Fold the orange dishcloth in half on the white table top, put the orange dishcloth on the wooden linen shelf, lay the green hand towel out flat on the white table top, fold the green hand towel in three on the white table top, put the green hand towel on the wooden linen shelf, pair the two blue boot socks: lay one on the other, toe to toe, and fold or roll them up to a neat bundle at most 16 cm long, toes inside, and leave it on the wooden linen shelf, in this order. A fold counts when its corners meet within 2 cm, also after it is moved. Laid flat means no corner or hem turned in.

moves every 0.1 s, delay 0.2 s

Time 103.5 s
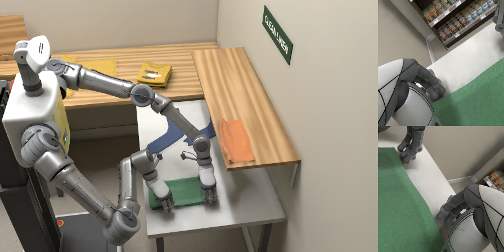C540 R473848538498600509568508427057t513514634i525588636m506588635r489588631e441790466 L519847549501600508474492596058t513486634i525412635m507412636r489412631e448757614

L497502501e495511494
hold
Rt500499500
Rt500501500i500498500m500499500r500498500 Lt500499500i500502500m500502500r500502500
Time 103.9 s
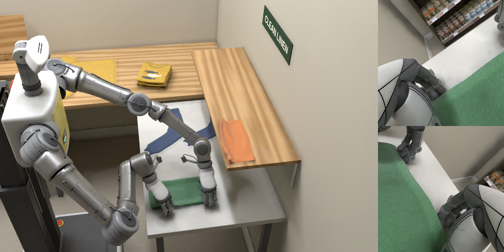C540 R472850538498600509568508427057t513515634i525588636m506588635r489588631e440791466 L519850549501600509474492596058t513486634i525413635m507412636r489412631e445767610

R498502501t501504501i500495500m500496501r500495500 L498502503t501495500i500505500m500506500r500505500
R497502502i500495500 L497502504
R497502502t501505500i500495500m500496500r500495500 Li500505500m500506500r500505500
R497503502t501504500i500495500m500495500r500495500 L497502504t501496500i500505500m500506500r500505500
R497503502t501504500i500495500m500495500r500495500 L497502504t501496500i500505500m500506500r500505500
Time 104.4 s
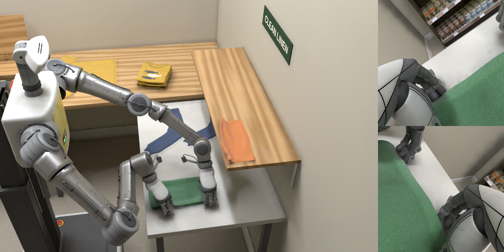C540 R472850538498600509568508427052t513516634i525584636m506585635r489584631e440792466 L519850550501600509474492596053t513485634i525415635m507417636r489416631e445766610

R497502502t501504500i500495500m500495500r500495500 L497502504t501496500i500505500m500506500r500505500
R498502502t501504500i500494500m500495500r500495500 Lt501496500i500505500m500506499r500504500
R498502502t501504500i500494500m500495500r500495500 L497501503t501496500i500505500m500506499r500504500
R498502503t501504500i500494500m500495500r500495500 L496501504t501495500i500505500m500506500r500504500
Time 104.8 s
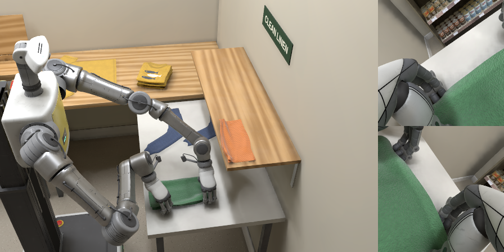C540 R471850539498600509568509427042t514520634i525578636m506579635r489579631e440792467 L519850551501600509474491596043t513481634i525421635m507424636r489422631e446766611

R497502503t501504500i500494500m500495500r500495500 Li500505500m500505500r500504500
Rt501504500i500494500m500495500r500495500 L497502503t501495500i500505500m500505500r500504500
R497503502t501504500i500494500m500495500r500495500 L497502503i500505500m500506500r500504500
R497503503t501504500i500493499m500495500r500495500 L497502504t501495500i500505500r500504500
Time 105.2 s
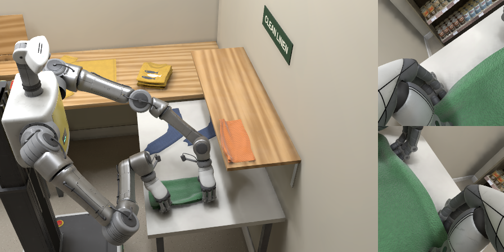C540 R471850539497600509568509427033t514523634i525571636m506573635r489572631e440793467 L518850552501600510474491596033t514478634i525427635m507430636r489427631e446764613

Rt501504500i500493499m500495500r500495500 L497502504t501495500i500505500m500506500r500504500
R498502502t501504501i500493500m500495500r500495500 Lt501495500i500505500m500507499r500504500
R498502503m500495500r500495500 L497502503t501495500i500506500r500504500
R497503503t501505501i499493500m500495500r500494500 L497502504t501494500i500506500m499507499r500504500
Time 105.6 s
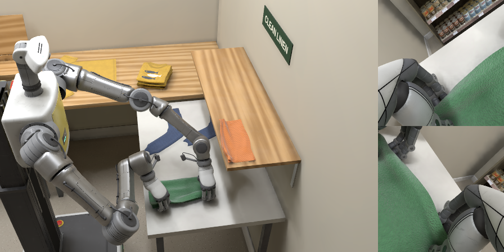C540 R470850540498600509568508427023t515526634i525565636m506567635r489566632e440793468 L518850552501600510474491596025t514475634i525432636m507435636r489431631e447764614

Rt501507500i499491499m500495500r500494500 Li500506499m499507499r500504500
R497503502t501507500i499491499m500494500r500494500 L497502504t501494500i499507499r500505500
R497503503t501503499i499490497m500494499r500494500 L497503504t500498500i499507500m500507499r500505500
Ri499495498m500494499r500494500 L498503504m500502499r500505500
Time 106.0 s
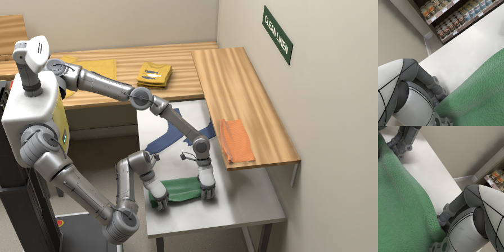C540 R470850541498600509568508427016t515529635i525561637m506562636r489559632e440793468 L518850553501600510474491596017t515472634i526438636m507440637r489436631e447763615

R498504502m500494499 L498503504i500508499r500505500
Rm500495500 Lt501492499i499506498m500505498r500506500
Rt500503500i500497499m500500499 Lt502482496i498510496m499508497r500507500
Rt501513497i499492497m500498498 Lt503473492i496513494m499510495
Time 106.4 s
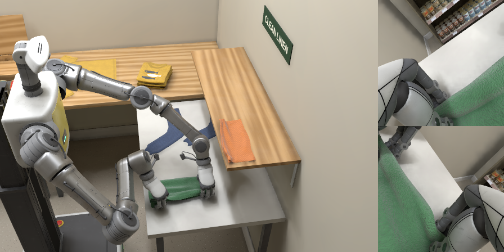C540 R469850541498600509568508427009t515530634i525555636m506556636r489552632e440794469 L517850554501600509474491596015t515473635i526442637m507441637r489441632e447762616

R498501502t502522494i497487495m500495497 L498501503t503470491i496515494m499511495
R499490504502499501500t503527491i496485493m500493496 L497490505500500497500t503470491
R500477506506499503500t503526492e504490494 L497476507500500494500t503471491r500503499
R501468507508499504500t503526492i496486494m499492497e506486493 L496466507500500492500t503470491i498514494m499510496
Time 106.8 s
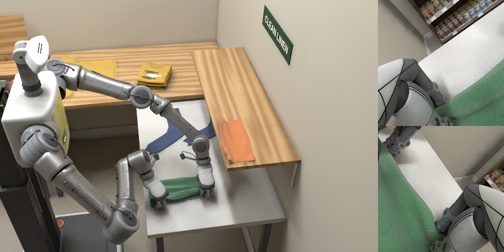C540 R469850542498600509568508427005t516532634i525552635m506555635r489552632e440794469 L517850554501600510474491596010t515472634i524447635m506444636r489446633e447762617

R501467507507499503500t503525491i494487494e509481493 L494465506500500493500t503470490i498515493
R500479505505500502500t503525491m499491496e508485496 L495477504500500496500t503470490
R500492502502500501500t503525491i501484493m499491496 Lt503470491m500511495
Rt503525491 Lt503470490
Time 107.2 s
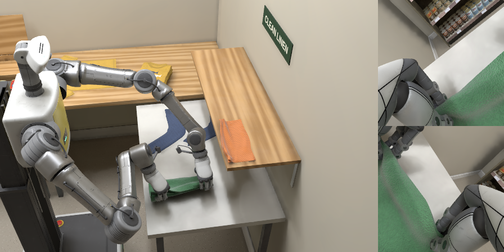C540 R470839545493598519568518429002t516535634i520554635m506555636r489552632e443789467 L516839556510599511474492596009t515470635i524446636m506444637r489446633e451745627

Rt503525491 Lt503470490
Rt503525491i495486494m500490496 Lt503470490i497517493m499512494
Rt503526491 Lt503470490
Rt503526490i494488494 Lt503470490
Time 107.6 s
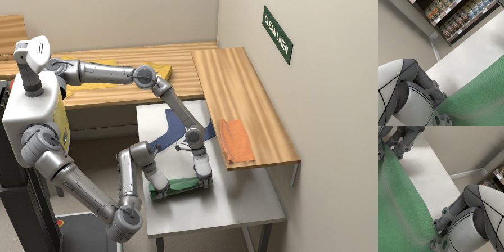C540 R470837545492598521568520429001t516535634i527551635m505554636r489552632e443787466 L516837557511599511474493596009t515470635i524445636m507444637r489446633e451743628

Rt503526491i495487494m500491495 Lt504469490
Rt503526491 Lt504469490
Rt503526491 Lt504469490
Rt503526491i493488495m499490495 Lt504469490
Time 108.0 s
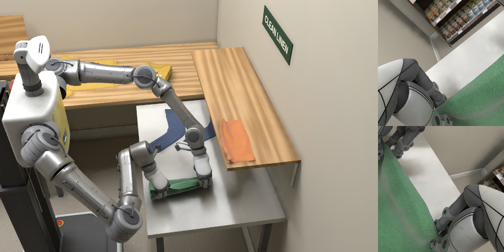C540 R470837545492598521568520429001t516536634i527552635m506554636r489552632e443787466 L516837557511599511474493596009t515470635i523446635m509445637r489446633e451743628

Rt503526490 Lt504469490
R499498501t503526490 L498498502500499499500t504469490
R500490502499496499500t503527490e508487500 L497490508499496499500t504469490
R501480504498491498500t503527490e516473499 L496480517498492499500t504469490
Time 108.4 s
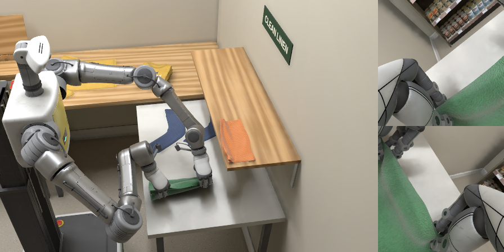C540 R470837545492598521568520429000t516536635i528550634m507553637r489552632e443787466 L516837557511599511473493596009t515470635i523446635m509445637r489446633e451743628

R503470506497487496500t503527490e520464500 L494469526497487499500t504469490
R503463507497484496500t503527490e521457501 L492463532497483498500t504469490
R504461510496483496500t503527490e521455503 L491461536496482498500t504469490
R504462513496483495500t503527490e520454508 L489463538496482498500t504468490
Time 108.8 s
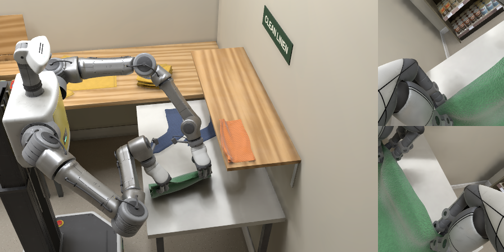C540 R471828547494598516578515439000t516536635i528550634m507553637r489552632e449778466 L514828565512599509459496591009t515471635i523447635m509445637r489446633e451732635

R504465519497483495500t503527490e517462512 L487466541496483498500t504468489
R504468523497484495500t503527490e515470516 L485468543497483498500t504468489
R503471526497484495500t503526490 L483471544497483498500t504468489
R503472527497484495500t503526490 L483472544497483498500t504468489
